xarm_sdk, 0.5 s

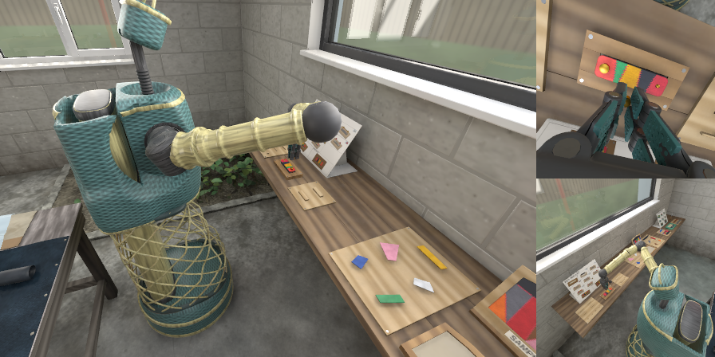R 658 -97 84, 0 0 -100, 5 100 0, 10. Base. Camera 32 -1070 733, 36 74 -57, 90 -44 1
arm.set_servo_cartesian([657.7, -96.6, 83.6, 179.8, 0.2, 177.2])
arm.set_gripper_position(73)
base.move(0.0, 0.0, 0.0)

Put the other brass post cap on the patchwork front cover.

arm.set_servo_cartesian([634.8, -48.5, 77.0, 180.1, 0.1, 208.3])
arm.set_gripper_position(0)
base.move(-0.1, 0.0, 0.0)
